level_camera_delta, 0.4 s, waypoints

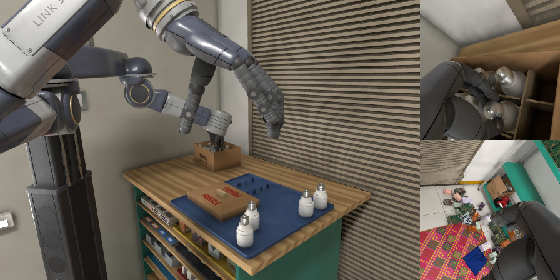R 21 75 362, 0 100 0, 98 0 -21, 96, tips 15 -12 123, 21 106 124, 4 106 125, -13 107 122, -28 104 102. L 30 418 1432, 0 100 3, -33 3 -94, 19, tips 15 -30 124, 24 -64 125, 6 -64 125, -10 -43 56, -22 -42 51. Base. Camera 510, -1 25 97, 100 4 0

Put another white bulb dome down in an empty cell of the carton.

R500500500500500500500 L500501500500500500507t500504500i500496500m500496500r500500500l501501501 B500500500
